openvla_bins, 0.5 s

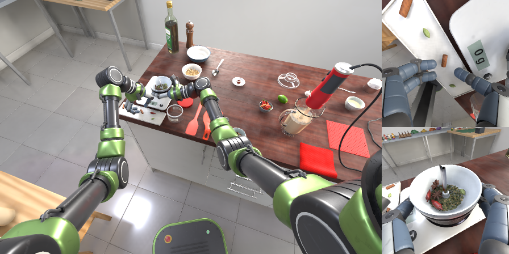R -147 -202 900, -71 -32 63, 65 -63 42, 99, tips 0 -57 145, 12 59 147, -12 58 146. L -241 -88 856, 0 55 83, 84 -46 30, 29, tips 0 24 130, 12 -23 131, -12 -22 130. Base. Head -9 56. Camera 696, 0 -55 -83

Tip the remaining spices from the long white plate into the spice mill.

128 128 128 128 128 128 170 128 128 128 128 128 128 128 128 128 128 127 128 127 115 108 60 128 128 128 128 128 128 128 128 128 128 128 128 128 128
